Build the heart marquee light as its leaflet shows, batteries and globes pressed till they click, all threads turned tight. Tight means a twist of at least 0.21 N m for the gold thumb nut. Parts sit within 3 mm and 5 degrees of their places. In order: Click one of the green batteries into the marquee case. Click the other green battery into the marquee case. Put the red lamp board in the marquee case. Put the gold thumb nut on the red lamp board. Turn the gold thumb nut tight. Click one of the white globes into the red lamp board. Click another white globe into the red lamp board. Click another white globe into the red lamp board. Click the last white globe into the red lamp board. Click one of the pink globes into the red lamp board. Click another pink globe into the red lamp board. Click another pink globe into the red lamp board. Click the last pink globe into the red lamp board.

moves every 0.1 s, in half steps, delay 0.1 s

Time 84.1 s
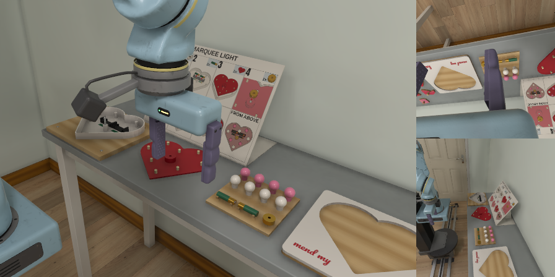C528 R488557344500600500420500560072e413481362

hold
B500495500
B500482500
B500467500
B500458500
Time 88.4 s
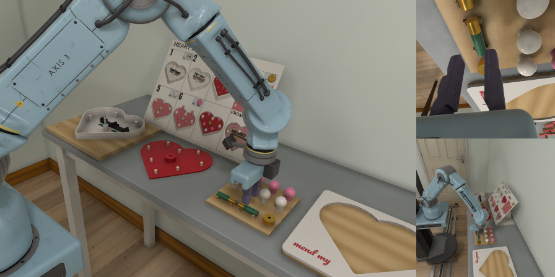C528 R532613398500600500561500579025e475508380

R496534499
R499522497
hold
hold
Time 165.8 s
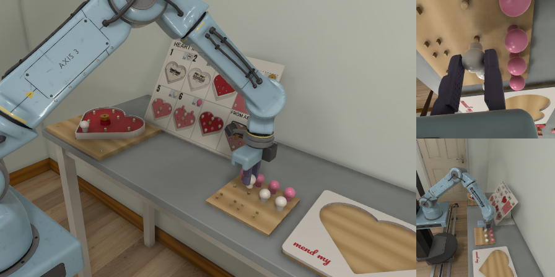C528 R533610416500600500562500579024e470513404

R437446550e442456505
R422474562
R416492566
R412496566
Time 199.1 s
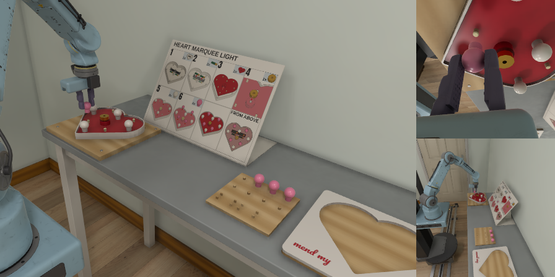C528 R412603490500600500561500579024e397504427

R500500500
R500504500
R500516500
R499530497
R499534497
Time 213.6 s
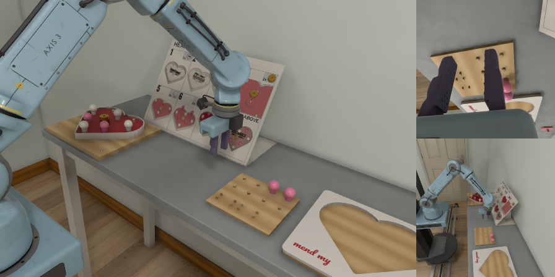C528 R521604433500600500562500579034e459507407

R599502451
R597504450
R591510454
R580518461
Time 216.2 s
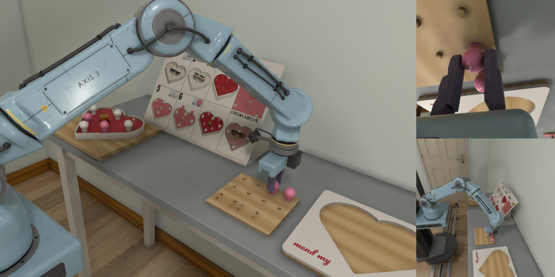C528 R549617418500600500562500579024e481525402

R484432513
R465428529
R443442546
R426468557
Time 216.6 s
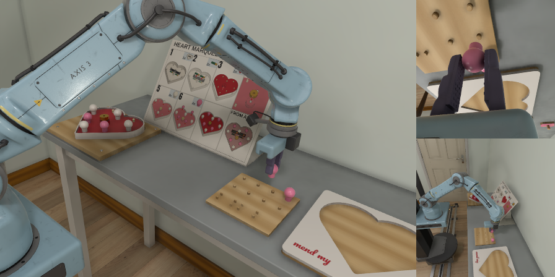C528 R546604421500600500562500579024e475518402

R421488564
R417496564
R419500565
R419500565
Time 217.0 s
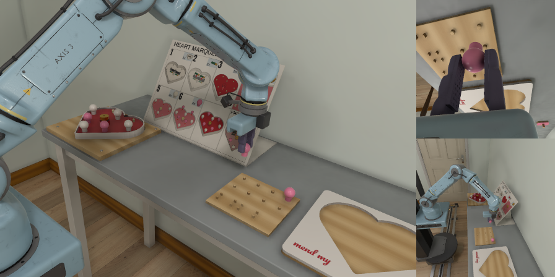C528 R528600434500600500562500579024e463510408

R419498565
R417500564
R416500566
R419500565
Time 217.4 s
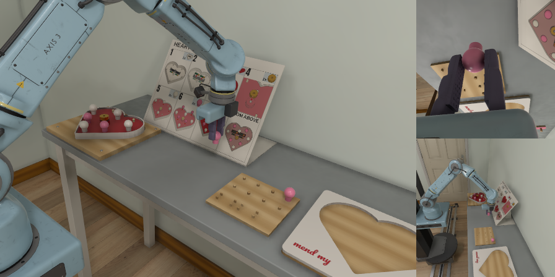C528 R508600450500600500562500579024e448505415

R419500565500500500500e455492521
R419500565e456494519
R416500566
R417500564
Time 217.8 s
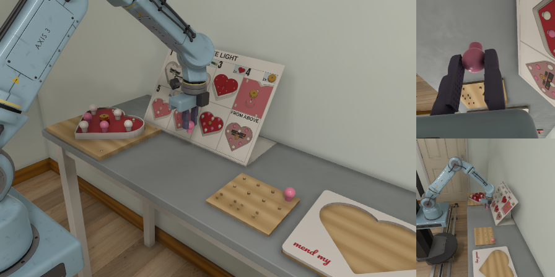C528 R492600462500600500562500579024e441504419

R417500564
R419500565
R418500567
R419500565
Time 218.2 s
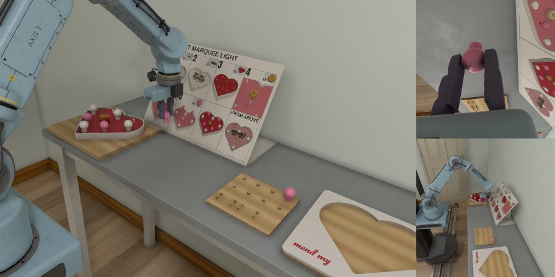C528 R473600476500600500562500579024e430505424

R419500565
R419500565
R416502566
R417500564
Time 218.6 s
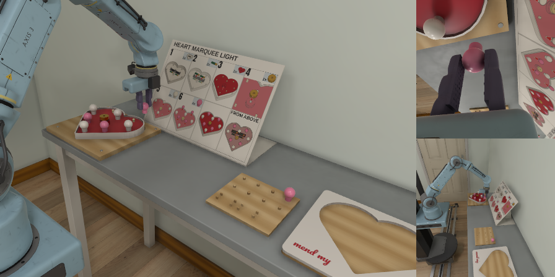C528 R455600491500600500562501579024e420508430

R419500563
R419502565
R423506560
R432508553503500499500
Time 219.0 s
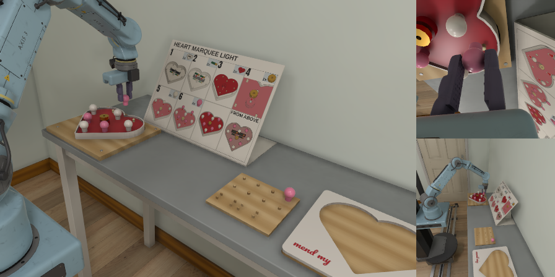C528 R437600504500600499562501579024e411513437

R454512536
R476518518
R493512508
hold
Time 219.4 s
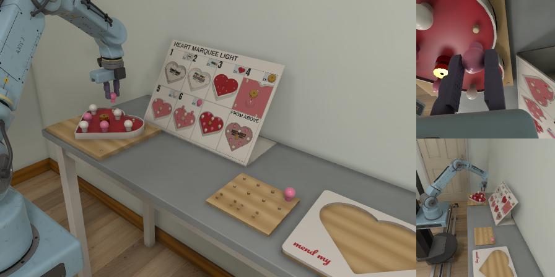C528 R426603513500600500562500579024e405519442

R500500500
hold
R500502500
R500514500
R498530499
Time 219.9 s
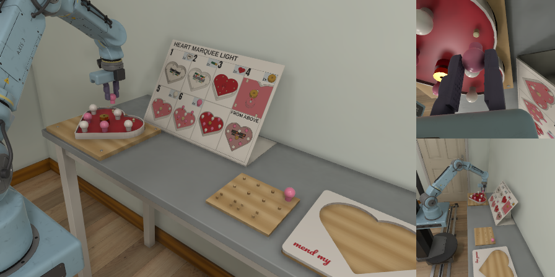C528 R426604513500600501562500579024e405519442

R498534499
R500528500
R500524500
R500522500
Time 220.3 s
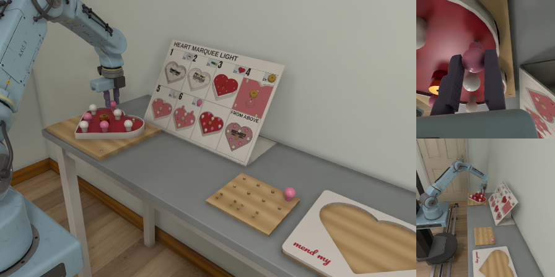C528 R426611513500600500562500579024e405522443

R500520500
R500520500
hold
hold
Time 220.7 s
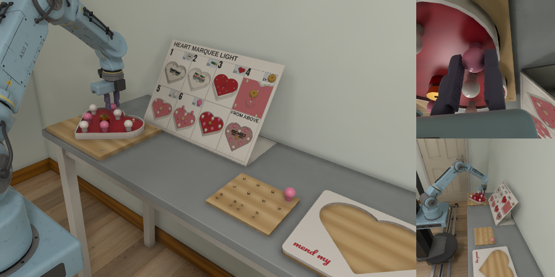C528 R426612513500600500562500579024e406523444

R500506500
R500496500
R500492500
hold
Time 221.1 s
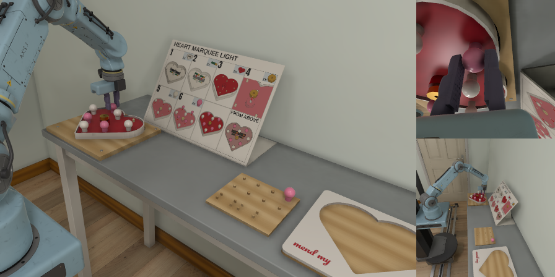C528 R426612513500600500562500579024e405523444

hold
hold
R500500500
R500504500498500499510
R500504500
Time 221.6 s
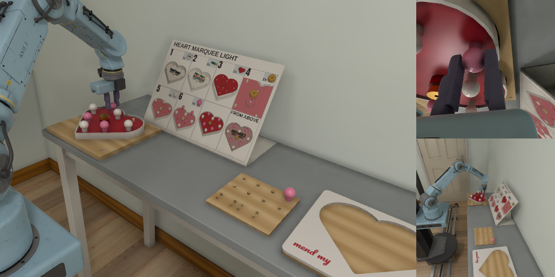C528 R426612513500600501562500579024e405522444

hold
hold
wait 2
R503480499
R510460495
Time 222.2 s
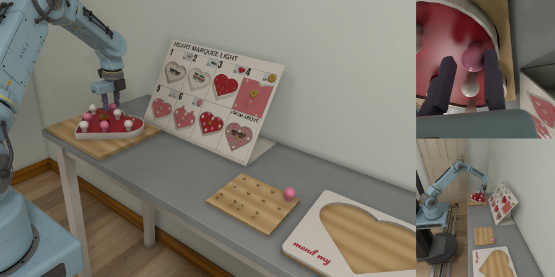C528 R426612513500600500562500579034e405523444

R539458472
R567472449
R585484437
R587494433
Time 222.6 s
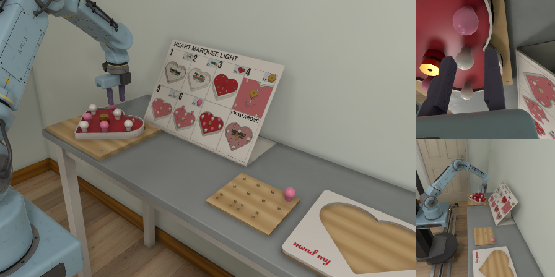C528 R434605507500600500562500579034e409517440

R585500432
R585500430
R585498432
R587500433
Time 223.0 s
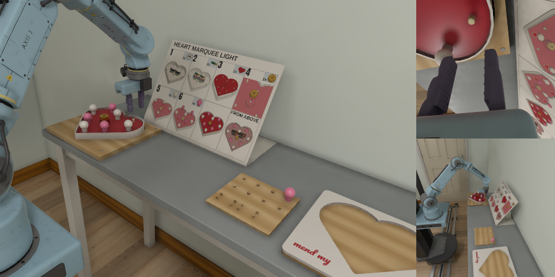C528 R453604493500600500562500579034e419510433

R586500435e555486470
R587500433
R587500431
R585500432
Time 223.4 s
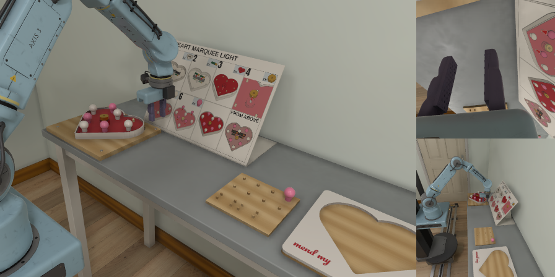C528 R472604478500600500562500579034e430507426

R584500434499500502500
R584500434
R586500435
R584500434
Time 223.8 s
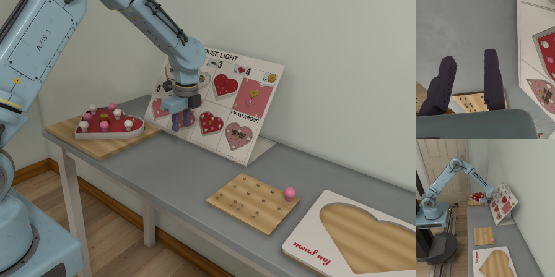C528 R491604463500600500561500579034e441506420

R585500432
R587500433
R586500435
R584500434
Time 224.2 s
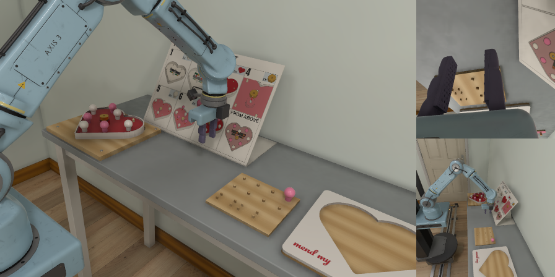C528 R510604449500600500561500579034e453508414

R585500430
R585502432
R587500433
R584500434
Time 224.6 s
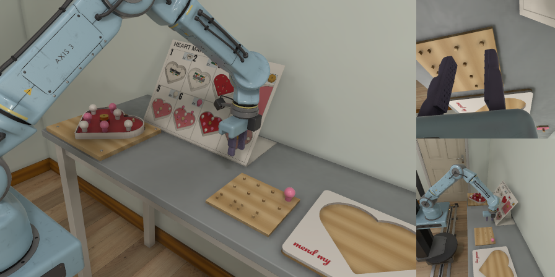C528 R531604433500600500562500579034e468513406

R584502434
R583504436
R578510438
R567518445
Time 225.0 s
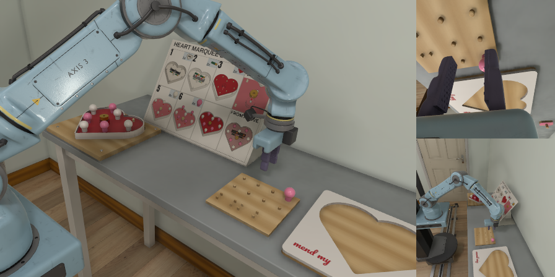C528 R548604420500600500562500579034e477519401

R543526467
R521528485
R506518496
hold
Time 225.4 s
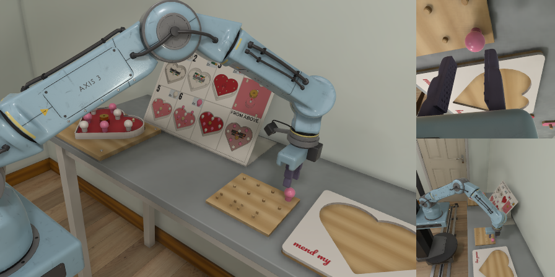C528 R558610412500600500562500579034e485527397

hold
hold
R500500500
hold
R500510500
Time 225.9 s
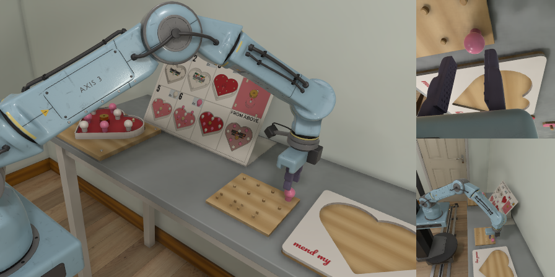C528 R558610412500600500562500579034e485527397

R500526500
R500534500
R499532497
R497524497
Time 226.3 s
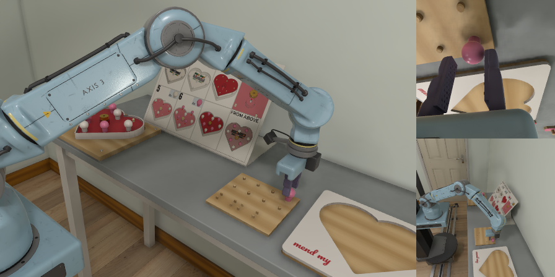C528 R558615412500600500562500579034e486529397

hold
hold
R500500500500500500466
R500500500
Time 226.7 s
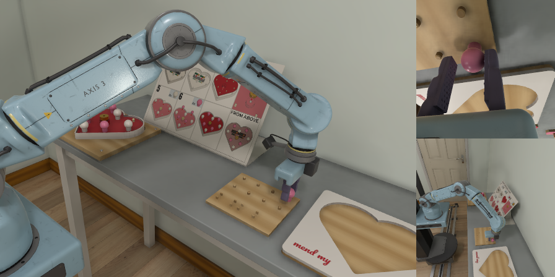C528 R558618412500600500562500579034e487530397

hold
hold
hold
hold
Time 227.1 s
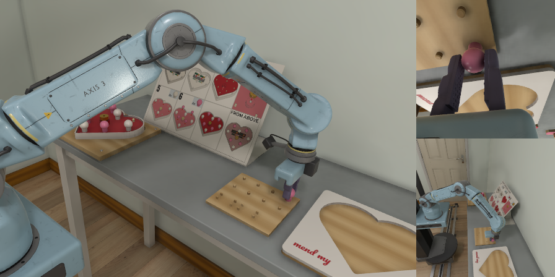C528 R558618412500600500562500579024e487530397

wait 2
R500476500
R497450503
R481428516
R462426532
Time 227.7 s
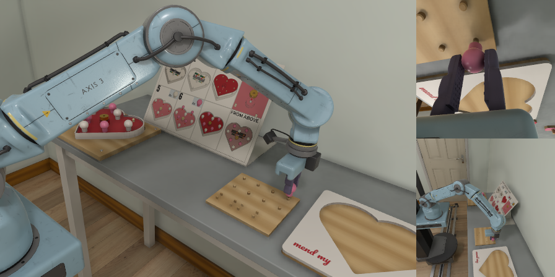C528 R558612412500600500562499579024e485528397

R438444549
R420470561
R413490567
R413496569
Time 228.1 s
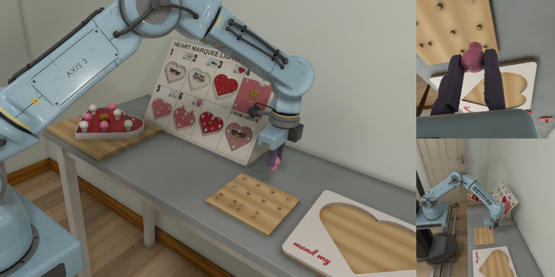C528 R545601422500600500562499579024e474516401

R415500568
R415500568
R411500568
R413500569e450478523
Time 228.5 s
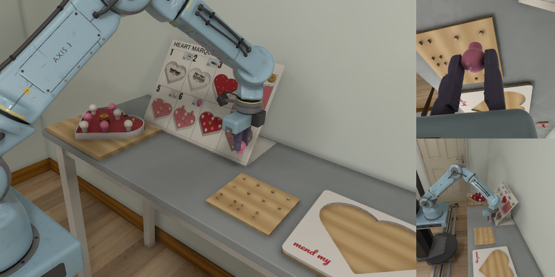C528 R523600438500600500562500579024e458508410

R415500568
R415498568
R410500570
R413500567
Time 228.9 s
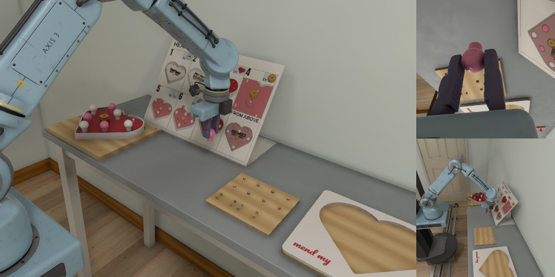C528 R506600451500600500562500579024e450505414

R415500568
R413500569
R413500569
R413500567
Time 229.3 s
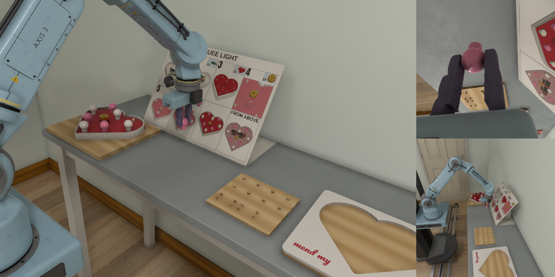C528 R485600468500600500562500579024e435504421

R413500567
R413500567
R415500568
R415502568
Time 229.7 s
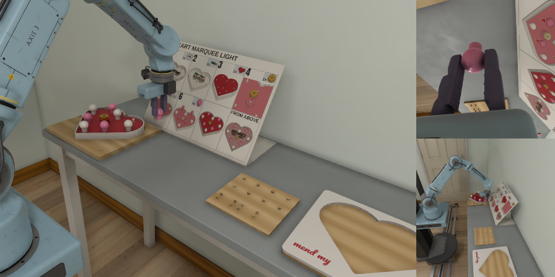C528 R468600481500600500562500579024e427505426

R419504565
R426508557
R451514537
R473520519
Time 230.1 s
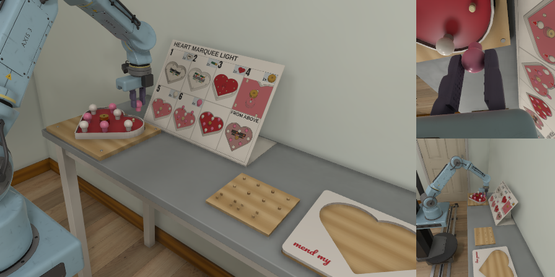C528 R450601494500600500562500579024e418509432

R490514509
hold
hold
hold
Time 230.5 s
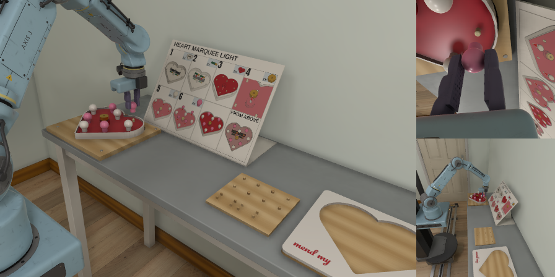C528 R446604497499600500562500579024e416511434

R501516503
R501530503
R501534503
R500528500501500498500
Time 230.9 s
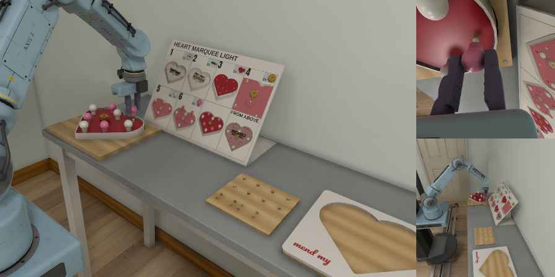C528 R447609497499600500562500579024e417513436

R500526500
R499520502
R500520500
R500518500
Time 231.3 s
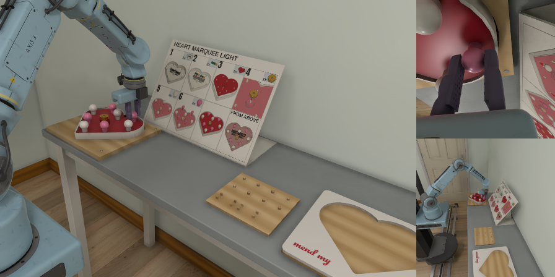C528 R447612497500600500562500579024e417515438

R500520500
R500516500
R500506500
R500494500
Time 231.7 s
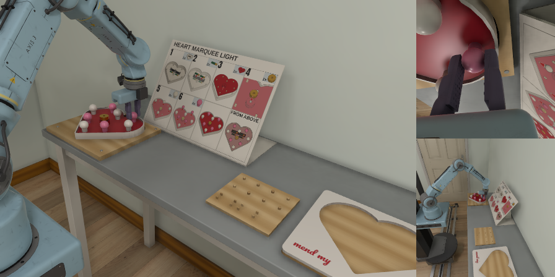C528 R447613497500600500562500579024e417515438

R500492500
R500492500
hold
hold
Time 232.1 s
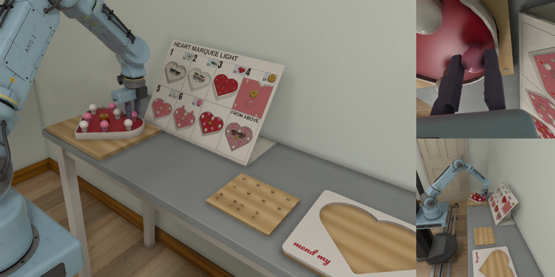C528 R447612497501600500562499579024e417515438

R500502500
R500506500499500502510
hold
R500500500
hold
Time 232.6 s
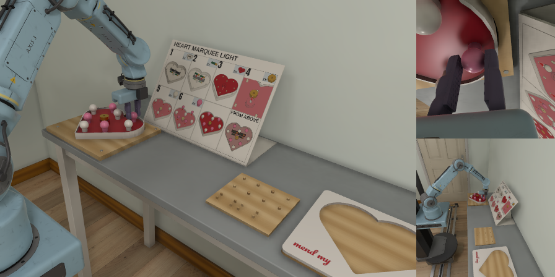C528 R447613498500600500562500579031e417515438

hold
hold
R502484501
R501464503
R498440499500500500503
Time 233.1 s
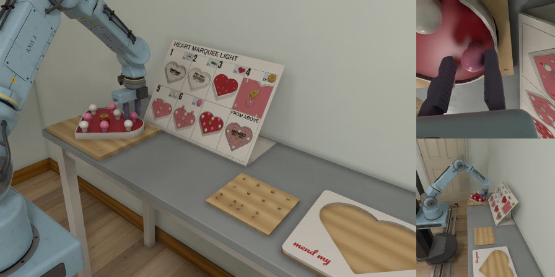C528 R447611498500600500562500579034e417515438

R494426493500500500511
R485422479
R475426466500500500513
R470438460
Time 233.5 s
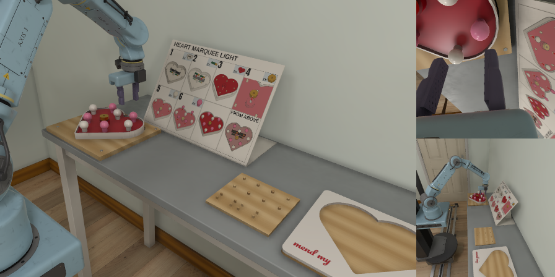C528 R445596496500600500562500579045e415507431

R470452460500500500509
R476466467
R483478478
R491490490
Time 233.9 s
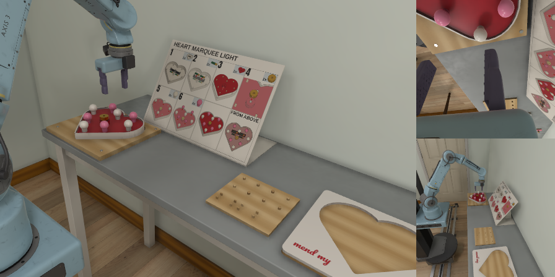C528 R439585487500600501562500579061e410498421

R497496497
hold
hold
hold
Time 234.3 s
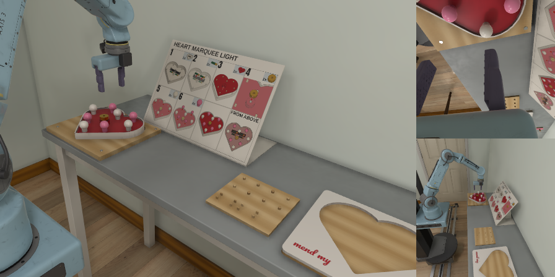C528 R438584486500600500562500579061e410497419

hold
hold
hold
hold
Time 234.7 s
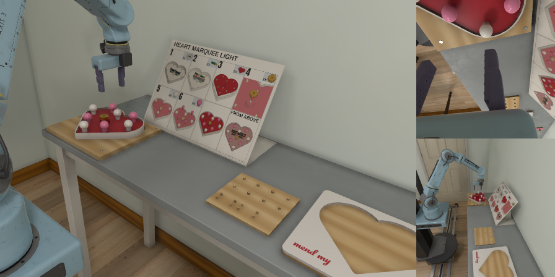C528 R438584486500600500562500579061e410497419

hold
hold
hold
hold
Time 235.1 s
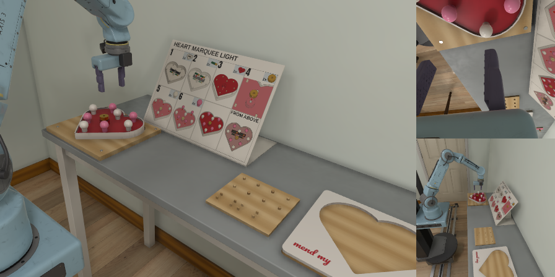C528 R438584486500600500562500579061e410497419

done
